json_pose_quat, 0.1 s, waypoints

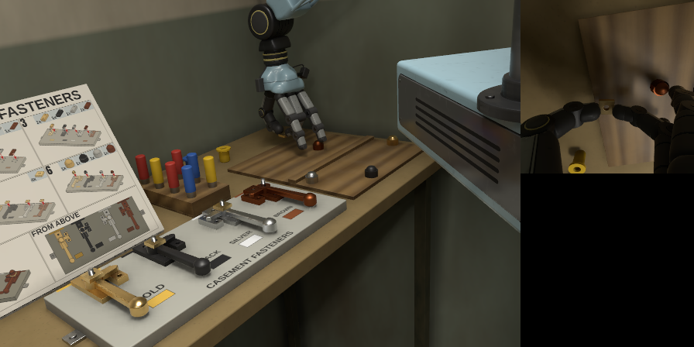R 842 311 40, -3 -2 -100, -83 -56 4, 16, tips 0 -22 158, 30 102 173, 0 18 161, -30 98 175. Base. Camera -372 403 401, 94 -1 -35, -6 -99 -11
{"arm": {"position": [0.842, 0.311, 0.040], "rotation": [0.017, 0.884, -0.467, -0.008], "gripper": 0.016, "thumb": [0.000, -0.022, 0.158], "index": [0.030, 0.102, 0.173], "middle": [0.000, 0.018, 0.161], "ring": [-0.030, 0.098, 0.175]}, "base": [0.000, 0.000, 0.000]}

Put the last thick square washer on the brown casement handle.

{"arm": {"position": [0.837, 0.313, 0.049], "rotation": [0.017, 0.887, -0.461, -0.009], "gripper": 0.002, "thumb": [0.000, -0.015, 0.155], "index": [0.030, 0.094, 0.177], "middle": [0.000, 0.008, 0.156], "ring": [-0.030, 0.095, 0.176]}}
